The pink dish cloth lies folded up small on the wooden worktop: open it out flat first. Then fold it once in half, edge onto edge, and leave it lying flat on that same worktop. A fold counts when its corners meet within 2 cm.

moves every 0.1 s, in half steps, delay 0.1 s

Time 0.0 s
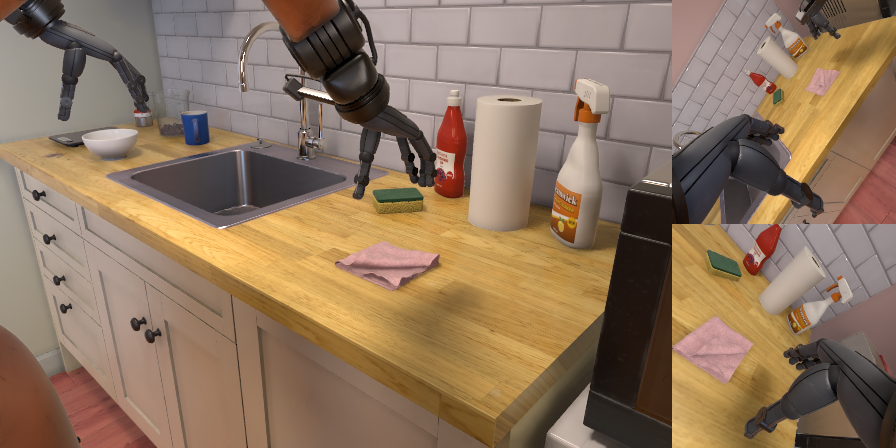C522 R518553418500600500582500557080t513490603i518589604m503590605r489590602e472475337 L424529431500600501418501443080t513510603i518411604m503411605r489410602e361444366

hold
Lm500501500
Li498500500m500516499r500509501
Li496500500m500537488r500536496
Li496500500m501547468r502554473
Li497500500m502537463r502545457
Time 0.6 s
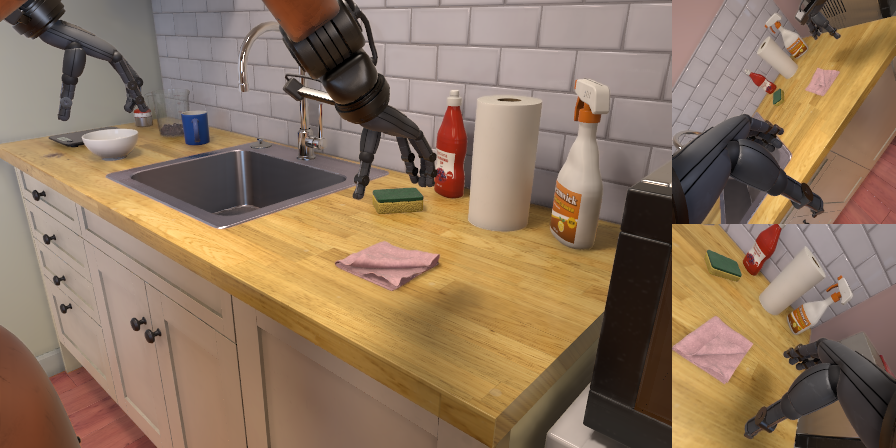C522 R518553418500600500582500557080t513490603i518589604m503590605r489590602e472475337 L424529431500600501418501443074t513510603i515411604m503437600r489433602e361444366

Lm502517472r502522461
hold
Lm500502494r500501493
Lm500500496r500500496
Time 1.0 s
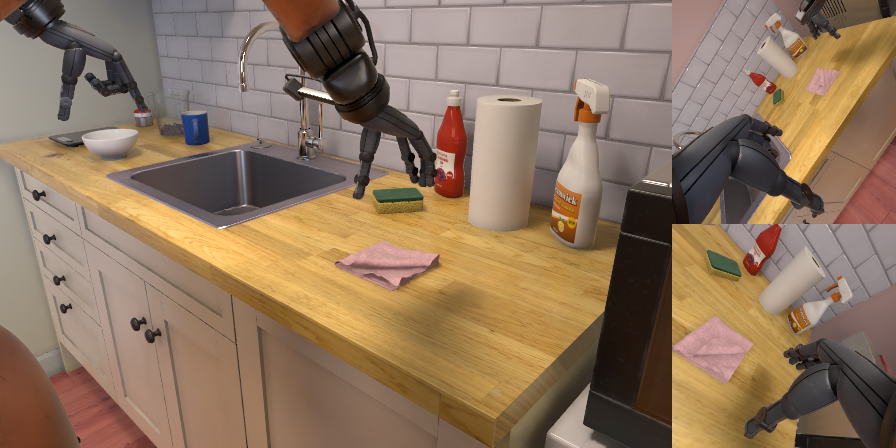C522 R518553418500600500582500557080t513490603i518589604m503590605r489590602e472475337 L424529431500600501418501443060t513510603i513411604m505463566r491467559e361444366

Rm500499500 Lr500499497
Ri498500500m500484499r500491501
Ri496500500m500463488r500464495
Ri496500500m501452468r502446473
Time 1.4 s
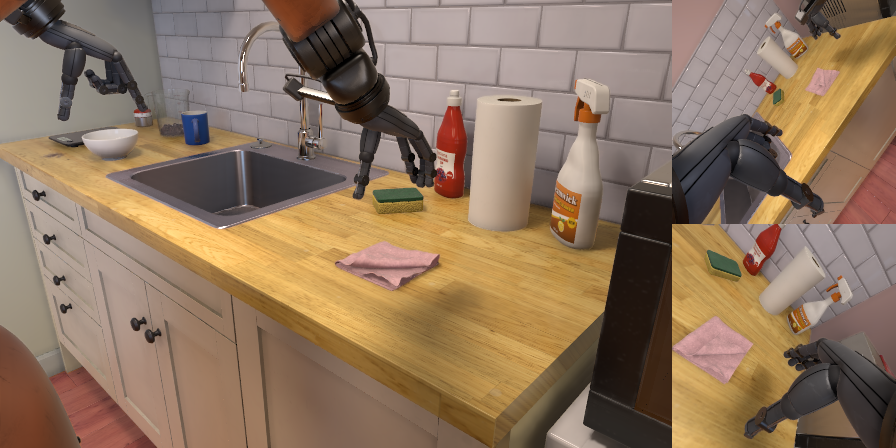C522 R518553418500600500582500557080t513490603i517589604m503581605r489585603e472475337 L424529431500600501418501443061t513511603i513411604m505463563r491466556e361444366

Ri497500500m502463463r502456456
Rm502483472r502479460
Rm501496487
Rm500499494
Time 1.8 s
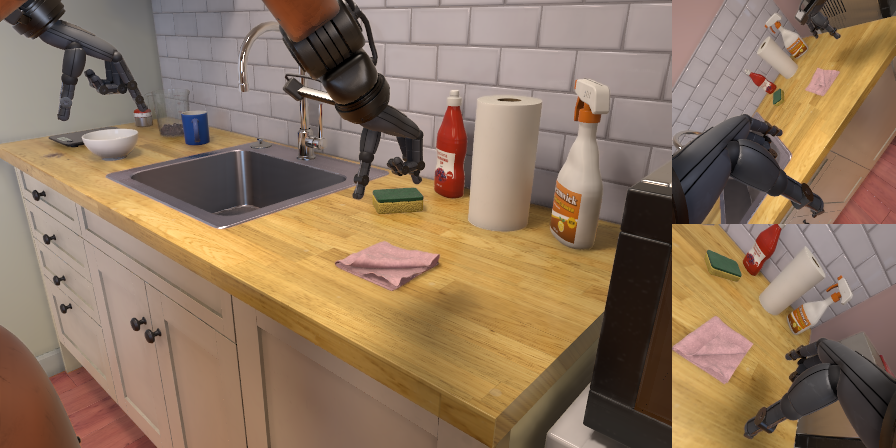C522 R518553418500600500582500557060t513490603i513589604m505537568r491534560e472475337 L424529431500600501418501443061t513511603i513411604m505463563r491466556e361444366

Rt500501500i500499500m500500496r500500497 Lt500499500i500501500
R501500496t500511501i500489501 L507504501t500488501i500511501
R502502491500498500500t500514501i500486501 L521510503t500487501i500514501
R509508484500496500500t500515501i500485501 L544522508500498500500t500486501i500515501
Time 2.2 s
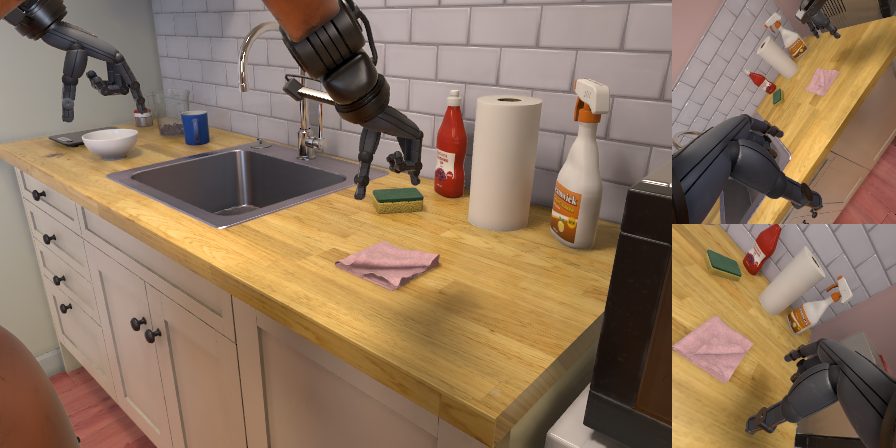C522 R518553417500600500582500557051t513495604i513582605m505537563r491534556e472475337 L425530431500600501418501443051t513504604i513418605m505463563r491466556e362444367

R513512474500492500500t500512500i500487500 L567536516500496500500t500488500i500513500
R514514470500490500500t500513500i500487500 L576540518500496500500t500487500i500513500
R516514468500492500500t500513500i500488500 L573536515500496500500t500487500i500512500
R513514468500492500500t500511500i500489500 L566534514500496500500t500489500i500511500
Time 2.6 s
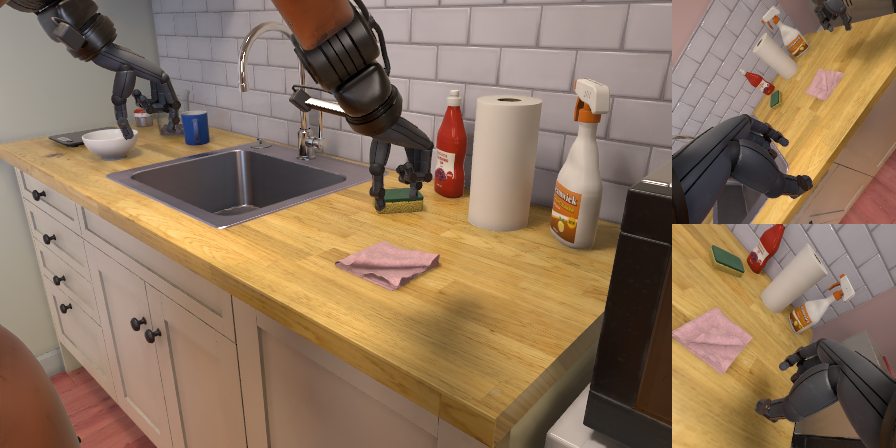C522 R521556412501600500579499562027t513511605i513565605m505537563r491534556e474472334 L440537434500600500419500441027t513489605i513435605m505463563r491466556e372444377

R514514467500490500500t500509500i500495500 L570536515501496499500t500491500i500505500
R517516464500490500500t500502500i500496500 L578538515501494499500t500499500
R520520461500490500500t500503500 L583542516t500494498i500509498m500500499r500500499
R521520457500488500500t500505499i500493499m500500499r500500499 L589544519500494500500t500497500i500502500m500500499
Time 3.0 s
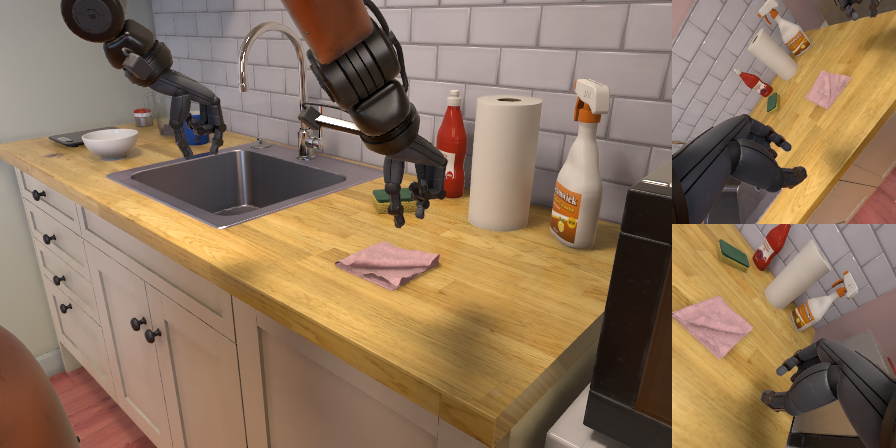C522 R524560404501600500574499567014t513520605i513558605m505537563r491534556e477471330 L456546437500600500421501439015t513481605i513442605m505463563r491466556e386448389

R519518455500486500500t500502500i500499500m500500499r501500500 L589546522500494500500t501490498i501508498
R519518455500488500500t500507498i500493498r500500499 L591546522501494499500t500500501i500497501m500500501
R518520457501488501500t500499500i500502500m500500501r500500501 L591546522501494499500m500500501r500500501
R521520457500488500500m500500501 L593546520501496499500i499496501
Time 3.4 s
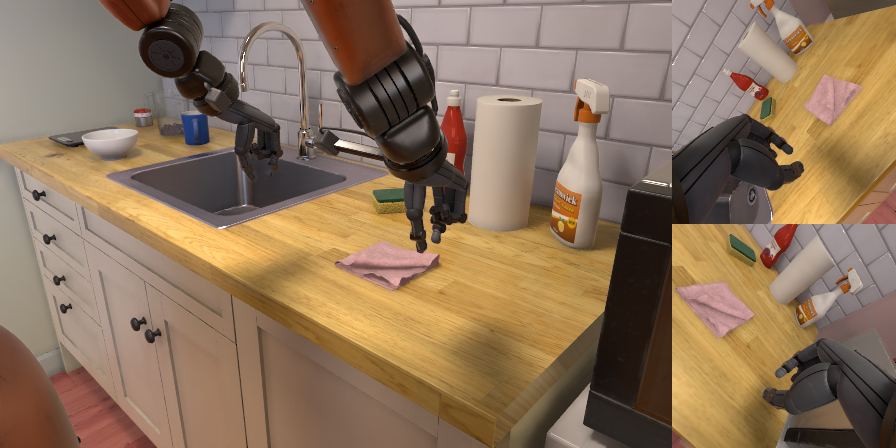C522 R528564395501600501567499574007t513525604i513552604m505537562r492534555e481469325 L476556441500600500423500436007t513475604i513447605m505463562r491466555e411454392

R521520457500488500500i499504501 L591548522500496500500
R518520457500488500500 L591546522500494500500
R518520457500486500500r500500499 L591546522501494499500
R519518458500486500500 L593548520501496499500
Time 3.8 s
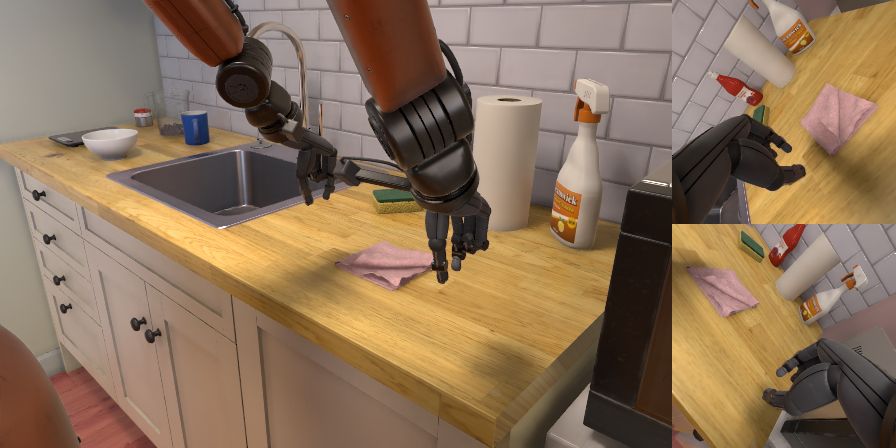C522 R533569385501600501560499580011t513523604i513556605m505537563r492534556e486470319 L496567445500600500426500433011t513477605i513444605m505463563r491466556e429467396

R519518458500488500500 L591548519501496499500
R517518461500490500500 L589546519501496499500
R513514471501492501500 L576538518501496499500
R508508480501494501500 L553526513
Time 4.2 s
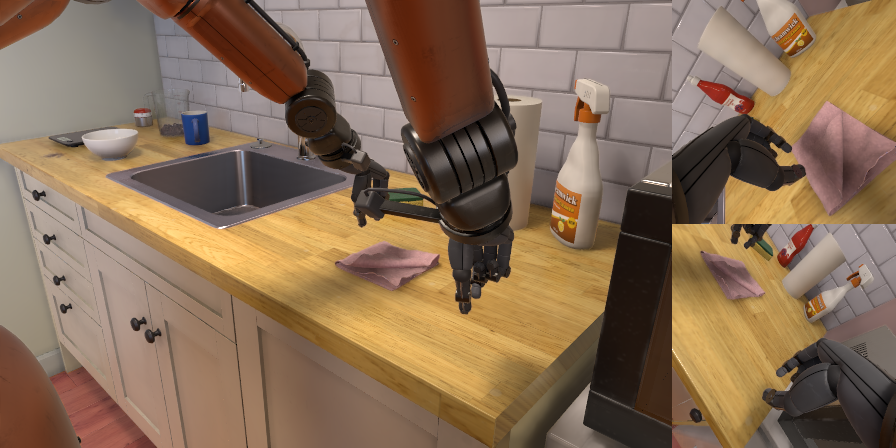C522 R537573377501600501553499585011t513522604i512556605m505537563r492534555e493472311 L516577449500600500428500431011t513478605i513444605m505463563r491466556e441485400

R504504487 L531512507500498500500
L511502502
hold
L499500499501500499500
